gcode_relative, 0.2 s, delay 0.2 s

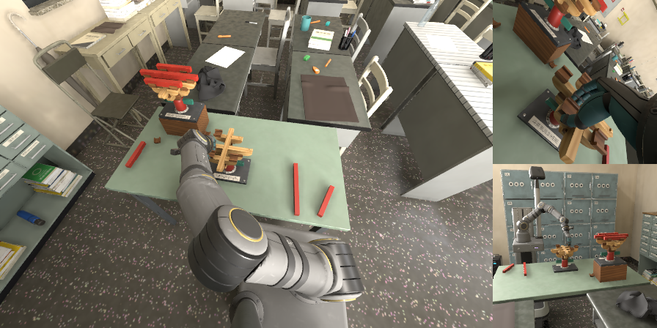R 394 385 201, 0 0 -100, 100 3 0, 28, tips 14 19 105, 18 60 105, 3 59 105. Base. Head 10 57. Camera 8 172 763, 54 9 -84, 17 -98 0

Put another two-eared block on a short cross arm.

G91 G1 X0.0 Y0.0 Z0.0 A0.0 B0.0 C0.0 S37.8
M100 (thumb) -3.1 -20.6 2.0
M100 (index) -0.2 18.2 0.7
M100 (middle) -0.2 17.1 1.3
